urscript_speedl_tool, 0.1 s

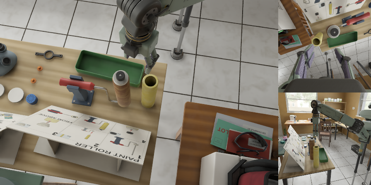R 4 678 345, 0 100 1, -86 0 51, 65. Base. Camera 1790, 1 94 34, 100 -1 0

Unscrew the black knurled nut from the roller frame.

speedl(in_tool([0.148, 0.097, -0.016, 0.02, -0.01, 0.16]), a=5)
rq_move(116)
set_base([0.000, 0.000, 0.00])
